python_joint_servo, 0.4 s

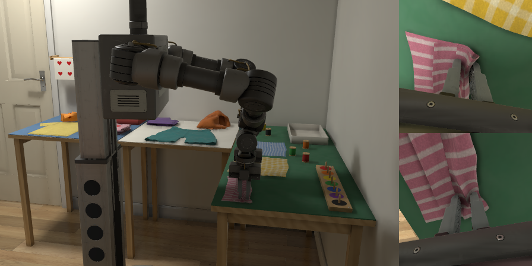R joints 82 8 -121 98 -59 -12 -82, 432 -89 774, 0 0 -100, 99 -15 0, 15. L joints 81 9 -119 93 -60 -10 74, 460 95 774, 0 0 -100, 99 -15 0, 15. Torso joints 765. Base. Camera 315 -1356 1332, -3 97 -25, 100 4 1
right.servo_j([1.432, 0.141, -2.119, 1.716, -1.028, -0.212, -1.436])
right.gripper.move(0.015)
left.servo_j([1.418, 0.165, -2.079, 1.625, -1.042, -0.174, 1.297])
left.gripper.move(0.015)
torso.move(0.765)
base.move(0.000, 0.000, 0.000)

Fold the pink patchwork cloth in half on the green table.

right.servo_j([1.424, 0.140, -2.121, 1.728, -1.028, -0.222, -1.429])
right.gripper.move(0.006)
left.servo_j([1.411, 0.172, -2.080, 1.646, -1.038, -0.196, 1.308])
left.gripper.move(0.006)
